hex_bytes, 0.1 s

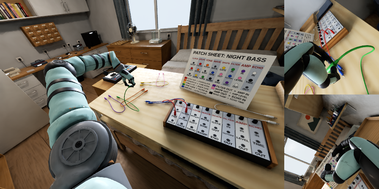R 472 130 12, -41 -23 88, 86 22 46, 12, tips 15 22 90, 14 57 91, 5 36 62. L -127 360 553, -1 100 0, -92 -1 39, 1, tips 14 -29 90, 15 -47 91, 6 -38 52. Base. Head 53 32. Camera 1331, -9 61 79, 99 15 0

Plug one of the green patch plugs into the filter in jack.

800800800800800800D928008008008008008008008008008836FB7FE7EC883973FFF800800800800800800800800800800800800800800
